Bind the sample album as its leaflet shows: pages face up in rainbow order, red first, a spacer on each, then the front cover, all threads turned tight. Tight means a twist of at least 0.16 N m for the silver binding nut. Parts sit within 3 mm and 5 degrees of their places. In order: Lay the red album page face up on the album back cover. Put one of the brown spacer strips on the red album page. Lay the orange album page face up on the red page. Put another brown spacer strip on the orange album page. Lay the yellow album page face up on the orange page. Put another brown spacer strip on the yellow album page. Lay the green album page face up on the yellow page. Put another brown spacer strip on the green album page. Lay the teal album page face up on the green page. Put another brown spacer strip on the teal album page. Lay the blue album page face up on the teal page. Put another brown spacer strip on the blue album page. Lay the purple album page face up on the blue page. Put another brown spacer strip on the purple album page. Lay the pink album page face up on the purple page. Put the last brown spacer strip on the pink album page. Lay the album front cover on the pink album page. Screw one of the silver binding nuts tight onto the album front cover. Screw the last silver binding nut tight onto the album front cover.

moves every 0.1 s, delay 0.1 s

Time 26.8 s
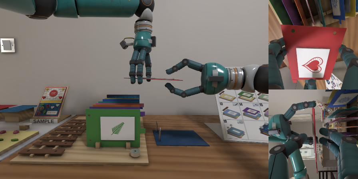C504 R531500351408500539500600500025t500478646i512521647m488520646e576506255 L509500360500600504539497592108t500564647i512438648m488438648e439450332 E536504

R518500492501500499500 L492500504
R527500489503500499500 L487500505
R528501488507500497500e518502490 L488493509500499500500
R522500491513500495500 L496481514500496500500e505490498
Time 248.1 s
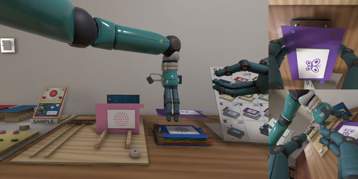C504 R564501339408500539529564571026t500478646i512521647m488521647e587506249 L535534364499600500506500600108t500563646i512437647m488437648e467469334 E536504

R516500493516500493500 L505514498500498499500
R516499493516500493500
R516500493516500493500
R517500493516500493500
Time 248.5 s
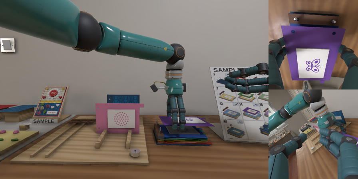C504 R570500336408500538534544583026t500478646i512521647m488521647e589505248 L536537364500600500504500600108t500563646i512437647m488437648e468470334 E536504

R516500493516500493500 L500500500
R516500493517500493500
R516500493516500493500
R516500494515500494500
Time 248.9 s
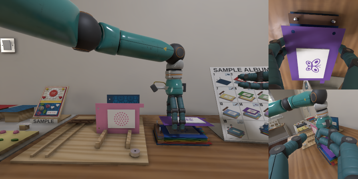C504 R578500333408500539538518591026t500478646i512521647m488521647e592502247 L536537364500600500504500600108t500563646i512437647m488437648e468470334 E536504

R513500495512500495500
R508500496508500496500
R504500498505500498500
R502500499502500499500
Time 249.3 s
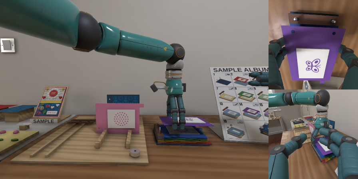C504 R582500331408500539539501592026t500478646i512521647m488521647e594499247 L536537364500600500504500600108t500563646i512437647m488437648e467470334 E536504

hold
hold
L494502500501501499500
L488504500502501499500
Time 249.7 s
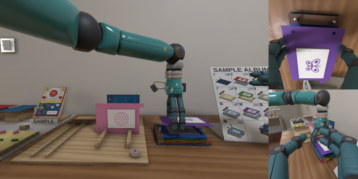C504 R583500331408500539539500592026t500478646i512521647m488521647e595499247 L536537364500600500504500600108t500563646i512437647m488437648e468470334 E536504

L487506501
L491507501501500499500
L496507501
L499506500
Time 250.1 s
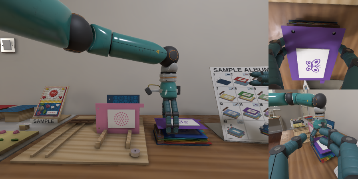C504 R583500331408500539539500592026t500478646i512521647m488521647e595499247 L531540364502600503505497600108t500563646i512437647m488437648e462471335 E536504

L500506500
L500507500
L500506500
L500505500
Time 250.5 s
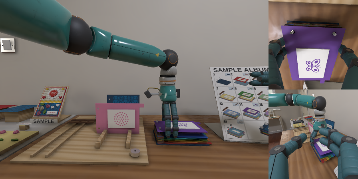C504 R583500331408500539539500592026t500478646i512521647m488521647e595499247 L531543364502600502505497600108t500563646i512438647m488437648e461472335 E536504

L500503500
L500502500
hold
hold
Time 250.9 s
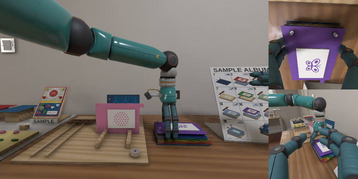C504 R583500331408500539539500592026t500478646i512521647m488521647e595499247 L531544364502600502505498600108t500563646i512437647m488437648e461473335 E536504

L500503500
L500505500
L500504501
hold
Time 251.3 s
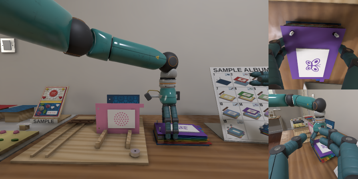C504 R583500331408500539539500592026t500478646i512521647m488521647e595499247 L531545364502600502505498600109t500563646i512437647m488437648e462473335 E536504

hold
Lt500485502i500513502m500512502
Lt500501500i500500501m500501500
Lt500501500i500499500m500499500
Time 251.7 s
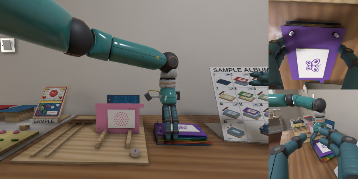C504 R583500331408500539539500592026t500478646i512521647m488521647e595499247 L531545364502600503505497600110t500563646i512436647m488436647e462473335 E536504

Lt500502500i500498500m500498500
L500501500t500503500i500497500m500497501
Lt500507500i500495500m500494500
hold
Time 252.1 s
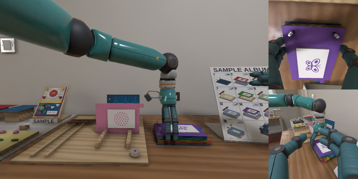C504 R583500331408500539539500592026t500478646i512521647m488521647e595499247 L531546364502600502505497600118t500568646i512432647m488432647e462474335 E536504

Lt500503500m500499500
Lm500501500
hold
L500497500
L500492500
L500485500
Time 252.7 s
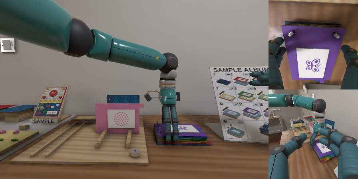C504 R583500331408500539539500592026t500478646i512521647m488521647e595499247 L531545364502600502505497600125t500572646i512429647m488430647e461473335 E536504

L500477500
L500476500
L500482500
L500490500
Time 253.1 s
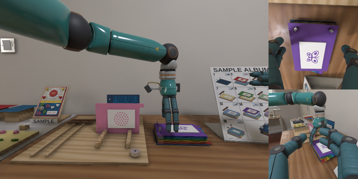C504 R583500331408500539539500592026t500478646i512521647m488521647e595499247 L531536364502600503505497600125t500572646i512429647m488430647e461469335 E536504

hold
hold
L500500500
hold
L499497500t500492500i500508500m500507500
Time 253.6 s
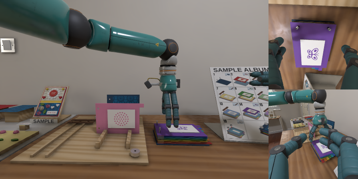C504 R583500331408500539539500592026t500478646i512521647m488521647e595499247 L531534364502600503505497600125t500572646i512429647m488430647e461468335 E536504

L497491501t500488500i500512500m500511500
L490480503t500489499i500511499m500510499
L482470505t500492499i500511499m500510499
L473466508t500495500i500511500m500510500
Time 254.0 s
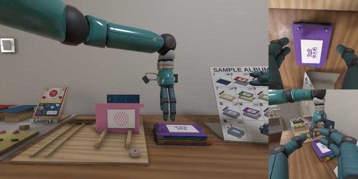C504 R583500331408500539539500592026t500478646i512521647m488521647e595499247 L528528365502600503505497600101t500560645i512442647m488442647e459466335 E536504

L466466510t500495500i500513500m500512500
L461471512499500501500t500494500i500513500m500512500
L456479513t500493500i500512500m500511500
L453487514t500492500i500512500m500512500
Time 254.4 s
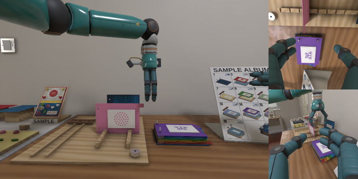C504 R583500331408500539539500592026t500478646i512521647m488521647e595499247 L513514370501600502505498600080t500553645i512457646m488455647e447459334 E536504

L452494514t500491500i500512500m500512500e465493494
L451498515t500491500i500512500m500512500e467494492
L451499515t500491500i500512500m500512500
L451500515t500489500i500510500m500512500
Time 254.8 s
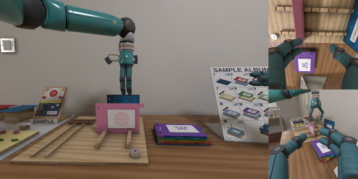C504 R583500331408500539539500592026t500478646i512521647m488521647e595499247 L491512376501600502505498600055t500543646i512471647m488469647e431456332 E536504

L452500515500499501500t500488500i500505500m500506500
L451502515t500488500i500504500m500505500
L451504515t500488500i500502500
L453509514t500497499i500504499m500505499
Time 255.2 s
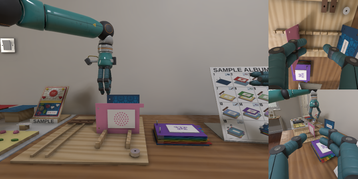C504 R583500331408500539539500592026t500478646i512521647m488521647e595499247 L470512383500600501504499600033t500529646i512479647m488478647e419456327 E536504

L454516514t500490497i500510498m500510497
L458524513499499500500t500497499i500501499m500502499
L462531512t500490497i500505498m500505498
L468536511500500501500t500501502i500495502m500495502
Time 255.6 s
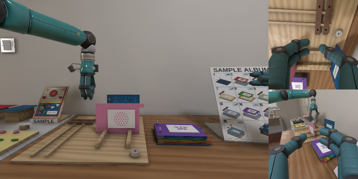C504 R583500331408500539539500592026t500478646i512521647m488521647e595499247 L451521388501600500503500600019t500521644i512484645m488484645e412458324 E536504

L474538509t500502502i500495502
L482533506
L491524503i500498500
L497514501m500499500
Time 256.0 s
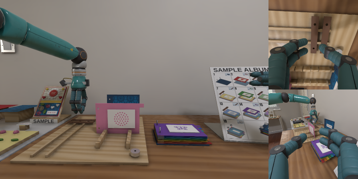C504 R583500331408500539539500592026t500478646i512521647m488521647e595499247 L440537392500600500503500600024t500521645i512480647m488480647e410463324 E536504

hold
hold
L501500500
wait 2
L500503497
